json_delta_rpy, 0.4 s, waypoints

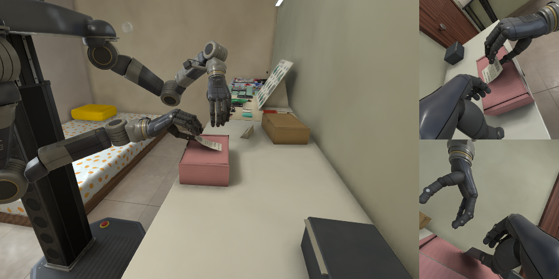R 498 -8 915, 88 8 -47, 47 4 88, 16, tips 15 29 124, 20 60 126, 4 60 126, -12 57 121, -27 61 109. L 530 115 924, -2 6 -100, -26 96 6, 70, tips 15 -4 124, 21 -89 125, 4 -89 125, -12 -89 122, -27 -92 108. Base. Camera 636 -590 1149, -15 91 -39, 99 17 1

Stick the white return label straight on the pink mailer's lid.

{"right": {"position": {"x": 0.0, "y": 0.3, "z": -0.2}, "grip": 0.19, "thumb": {"thumb_x": 0.6, "thumb_y": -2.1, "thumb_z": 0.3}, "index": {"index_x": -0.4, "index_y": 1.2, "index_z": 0.4}, "middle": {"middle_x": 0.0, "middle_y": 0.2, "middle_z": 0.0}, "ring": {"ring_x": -1.0, "ring_y": 4.3, "ring_z": 0.8}, "little": {"little_x": 0.0, "little_y": 1.7, "little_z": 0.0}}, "left": {"position": {"x": 0.8, "y": -1.8, "z": -0.3}, "rotation": {"roll": 0.0, "pitch": 0.0, "yaw": -0.3}, "thumb": {"thumb_x": 0.1, "thumb_y": -0.3, "thumb_z": 0.1}, "index": {"index_x": -0.1, "index_y": 0.1, "index_z": 0.0}, "middle": {"middle_x": 0.1, "middle_y": 0.3, "middle_z": 0.1}, "ring": {"ring_x": 0.0, "ring_y": -0.2, "ring_z": 0.0}, "little": {"little_x": 0.0, "little_y": 0.0, "little_z": 0.1}}}
